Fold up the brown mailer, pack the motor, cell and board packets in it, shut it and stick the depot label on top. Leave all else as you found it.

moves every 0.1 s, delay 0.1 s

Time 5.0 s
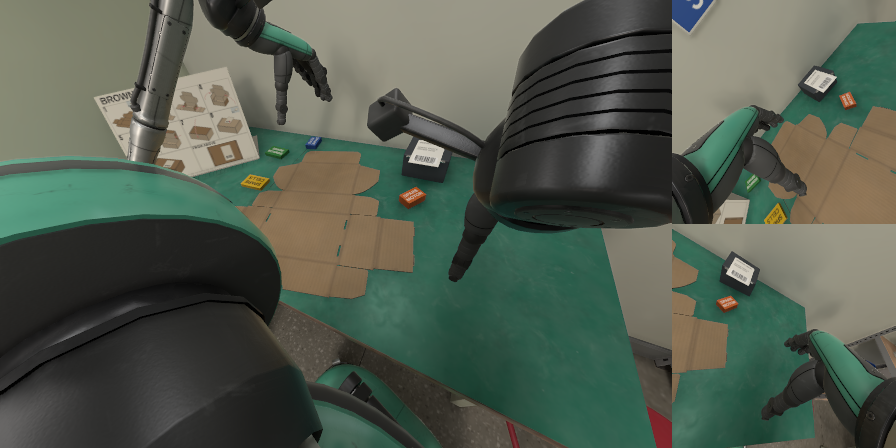C549 R539562290500600500571500570096t515488623i521606624m504606625r487607622l472604602e593508227 L481546364500600499429499429096t515512623i521394624m504394625r487393622l472396602e410554316 E545542

hold
R500496500 L499496499
R499488499e498490497 L499488499e505496502
R499479499501500499500e496480495 L499479499501500499500e507489502
R499474499e495475493 L499473499e505482501
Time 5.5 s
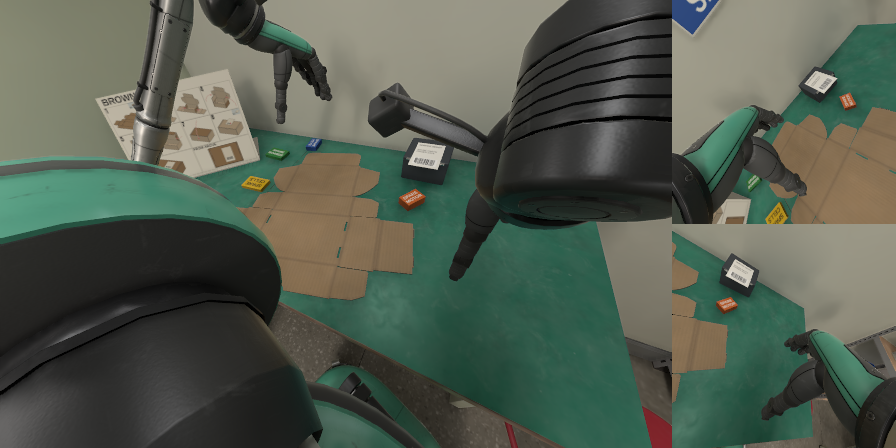C549 R540561291500600501571499570096t515488623i521606624m504606625r487607622l472604602e593509227 L481545364501600499429500430096t515512623i521394624m504394625r487393622l472396602e412556317 E545542

R499477498500500500500e496478493 L498476499e504480501
R500479500e497479494 L499479500e504481501
R501484501e497482495 L501484501499500501500e504484500
R502491501499500501500e498486496 L502491502e505490498
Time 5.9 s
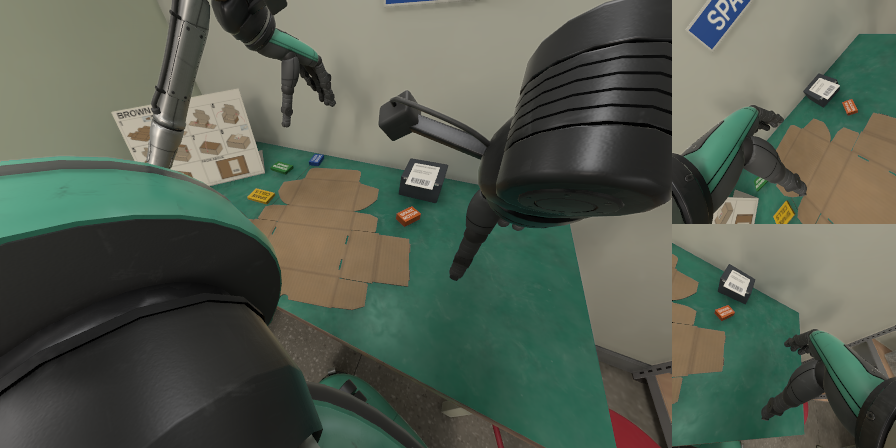C547 R543562294501600501571499570096t515488623i521606624m504606625r487607622l472604602e595510228 L485545367501600500429500430096t515512623i521394624m504394625r487393622l472396602e418558321 E545542

R501497501 L501498501e505498499
hold
hold
hold
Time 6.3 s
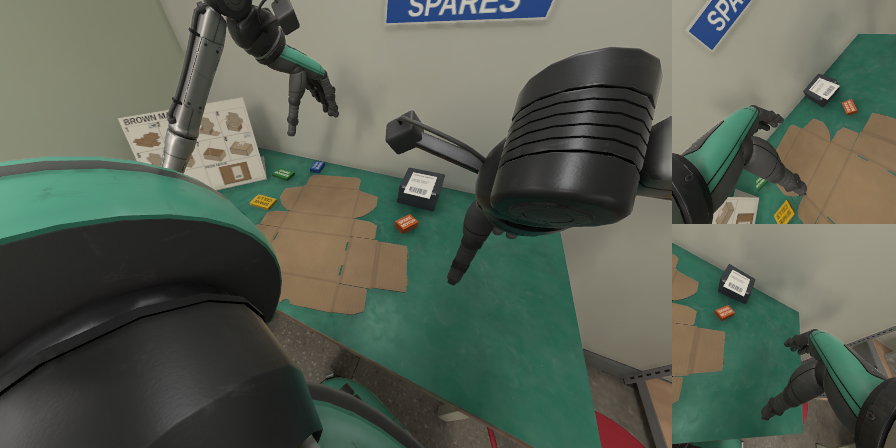C547 R545565296500600500571500570096t515488623i521606624m504606625r487607622l472604602e596511228 L487549369500600499429499430096t515512623i521394624m504394625r487393622l472396602e421560322 E545542

hold
R500499499 B499501504
B494504515
L499499500 B488508532
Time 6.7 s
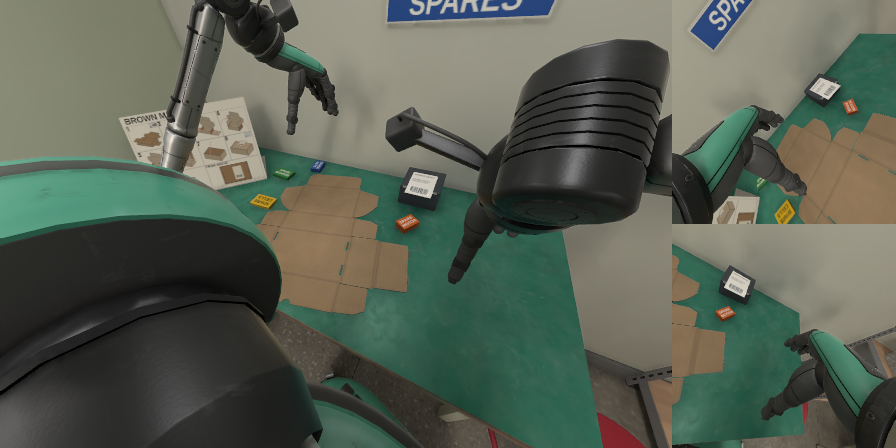C547 R545565296500600500571500570096t515488623i521606624m504606625r487607622l472604602e595510227 L486548369500600499429499430096t515512623i521394624m504394625r487393622l472396602e421560322 E545542

B483512548
B479514559
B477515563
B478514561
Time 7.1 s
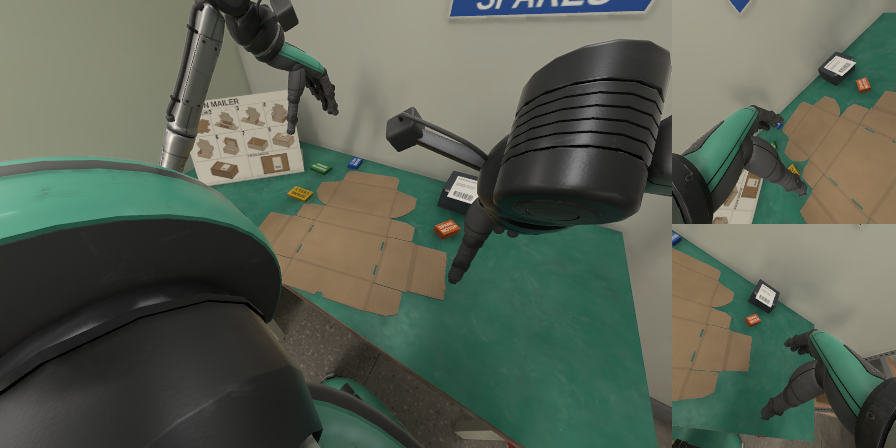C547 R545565295500600500571500570096t515488623i521606624m504606625r487607622l472604602e598510225 L486548369500600499429499430096t515512623i521394624m504394625r487393622l472396602e425560324 E545542

B481512553
B486509540
B492505522
hold
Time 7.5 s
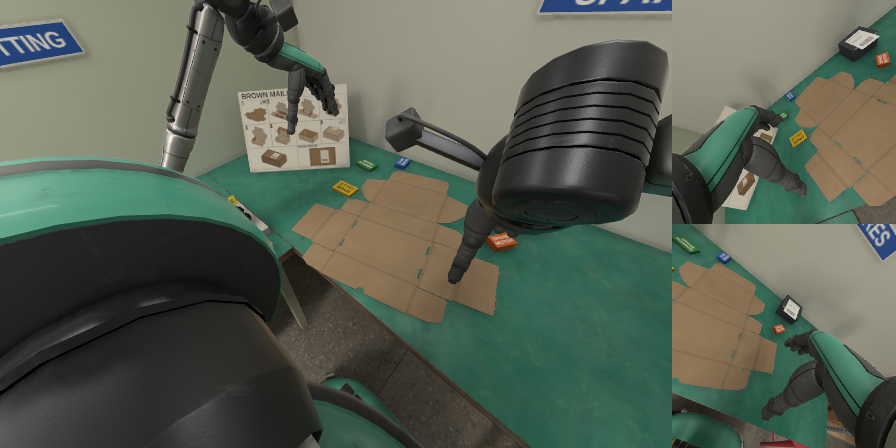C547 R545565296500600500571500570096t515488623i521606624m504606625r487607622l472604602e597511227 L487548369501600499429500430096t515512623i521394624m504394625r487393622l472396602e423560323 E545542

hold
hold
hold
hold
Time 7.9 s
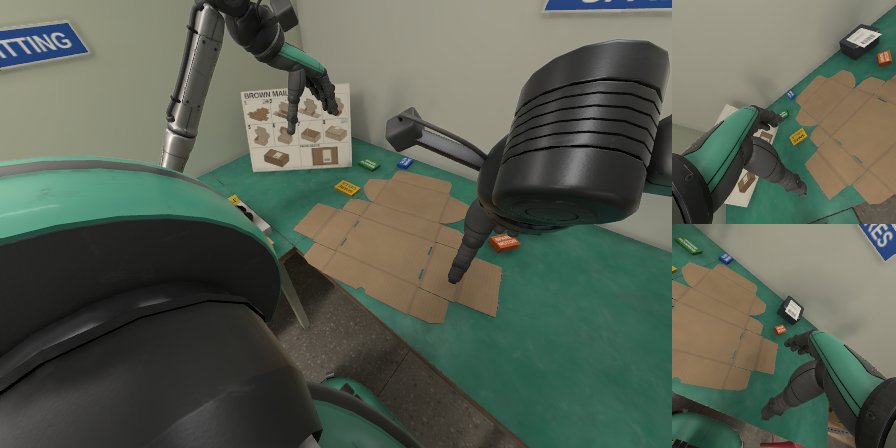C547 R545565296500600500571500570096t515488623i521606624m504606625r487607622l472604602e595510228 L486548369500600499429499430096t515512623i521394624m504394625r487393622l472396602e420560322 E545542

hold
hold
hold
E498500
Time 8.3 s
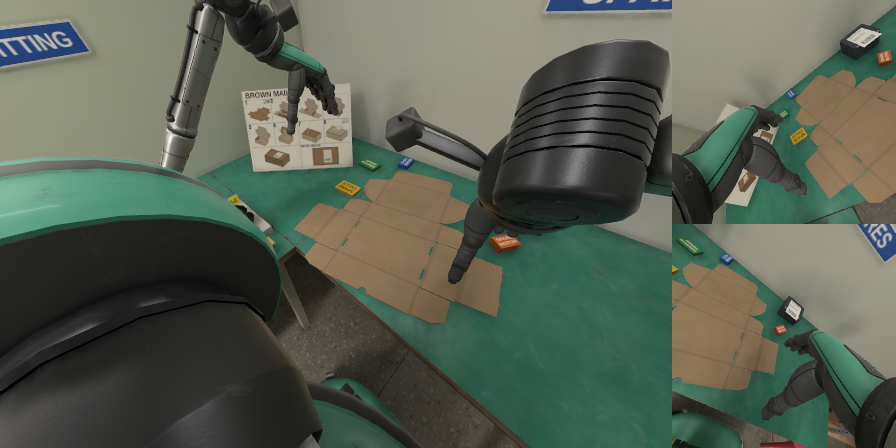C547 R545565296500600500571500570096t515488623i521606624m504606625r487607622l472604602e596510228 L486548369500600499429500430096t515512623i521394624m504394625r487393622l472396602e420560322 E545542

E482501
E453504
E418507
E389509
